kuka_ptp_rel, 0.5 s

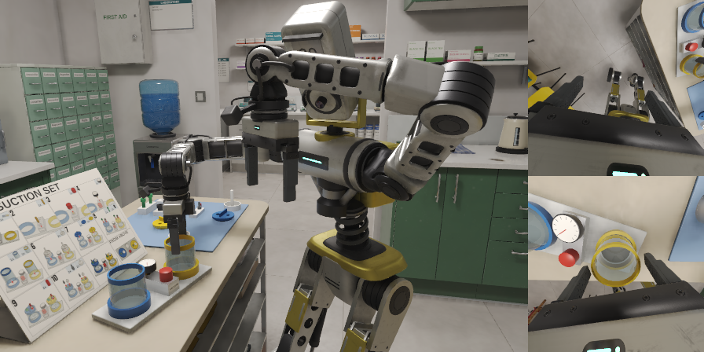R joints 83 47 -83 110 -93 94 93, 413 -179 104, -1 0 -100, -50 -87 0, 96. L joints 140 44 -108 106 128 -98 59, 361 182 332, 0 0 -100, 0 -100 0, 110. Torso joints 424. Base. Camera 715 728 520, -51 -82 -25, -85 53 -1

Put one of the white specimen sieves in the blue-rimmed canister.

R: PTP_REL {A1 4.37, A2 14.87, A3 2.72, A4 12.35, A5 6.81, A6 3.38, A7 -1.93}
R: GRIP(38.2)
L: PTP_REL {A1 0.01, A2 -0.05, A3 0.02, A4 -0.09, A5 0.03, A6 -0.05, A7 -0.02}
